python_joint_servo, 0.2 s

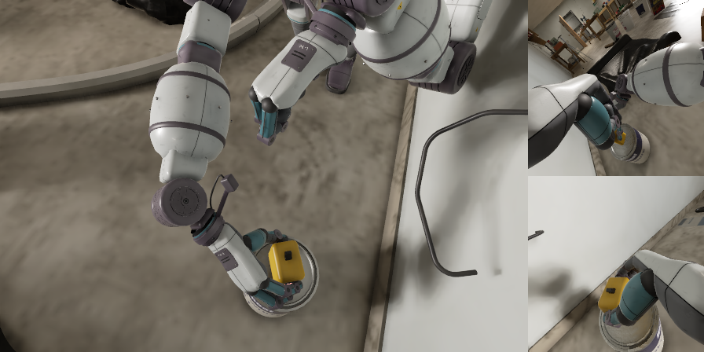R joints 95 3 -38 33 94 -59 -24, 933 109 277, -44 66 -61, 84 54 -2, 74, tips 22 10 153, 30 104 155, 6 104 154. L joints 73 13 -32 117 10 -90 16, 790 0 481, 13 5 -99, -93 36 -11, 0, tips 30 -54 100, 26 -60 154, 8 -55 93. Torso joints 54. Camera 1100 56 885, -49 -9 -87, -35 93 10
right.servo_j([1.651, 0.060, -0.668, 0.580, 1.644, -1.021, -0.422])
right.gripper.move(0.074)
right.move_thumb(0.022, 0.010, 0.153)
right.move_index(0.030, 0.104, 0.155)
right.move_middle(0.006, 0.104, 0.154)
left.servo_j([1.273, 0.225, -0.557, 2.035, 0.175, -1.564, 0.282])
left.gripper.move(0.000)
left.move_thumb(0.030, -0.054, 0.100)
left.move_index(0.026, -0.060, 0.154)
left.move_middle(0.008, -0.055, 0.093)
torso.move(0.054)

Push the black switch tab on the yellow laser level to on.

right.servo_j([1.661, 0.046, -0.663, 0.543, 1.644, -1.015, -0.445])
right.gripper.move(0.060)
right.move_thumb(0.025, 0.039, 0.150)
right.move_index(0.030, 0.089, 0.153)
right.move_middle(0.006, 0.094, 0.153)
left.move_thumb(0.030, -0.055, 0.100)
